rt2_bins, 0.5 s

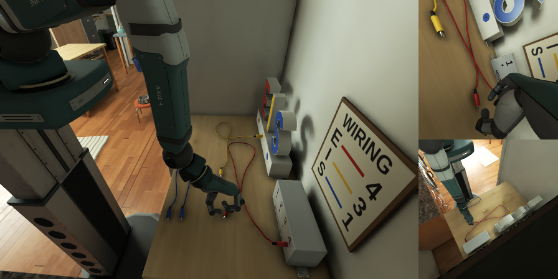R 524 -147 23, 7 -38 -92, 98 19 0, 12, tips 18 28 106, 18 66 108, 7 43 74. Base. Camera 503 -454 541, -5 78 -62, 100 5 -3

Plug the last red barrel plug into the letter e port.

0 129 133 125 157 128 96 224 128 128 128 128 128 128 128 128 128 128 128 128
